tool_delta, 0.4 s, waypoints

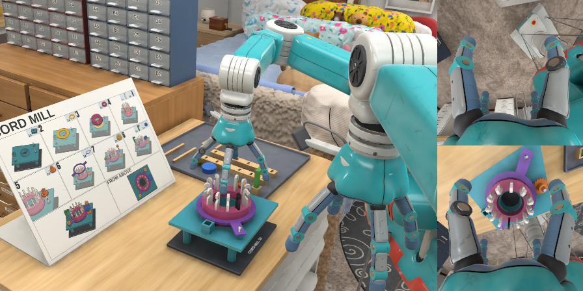R 48 479 848, -3 100 -1, 98 3 -18, 126, tips 0 -77 120, 77 0 120, 0 78 120, -78 0 120. L 177 335 439, 0 100 0, -9 0 100, 126, tips 0 73 123, 73 0 123, 0 -73 123, -73 0 123. Base. Camera 1380, 2 44 90, 100 -5 0

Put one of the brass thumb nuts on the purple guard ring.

R560474489496502498485t500511502i479500503m500477503r522500503 L500500500500500500500 B500500500
